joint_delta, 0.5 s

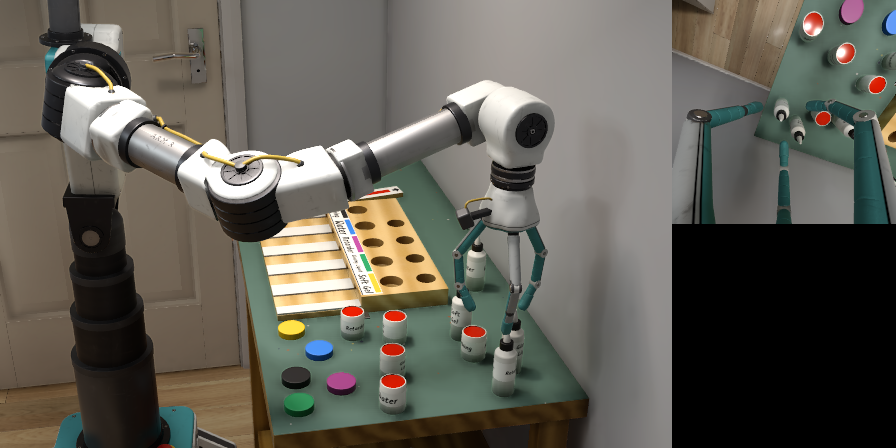R joints 80 51 -59 71 74 -107 -72, 657 -489 144, -1 0 -100, 5 100 0, 73, tips 0 -42 200, 38 22 200, -38 22 200. Torso joints 326. Base. Camera 316 -1632 842, 8 90 -43, 100 -9 -1

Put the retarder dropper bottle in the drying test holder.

R504473494455485516486472t500511499i488494499m512494499 B500500500
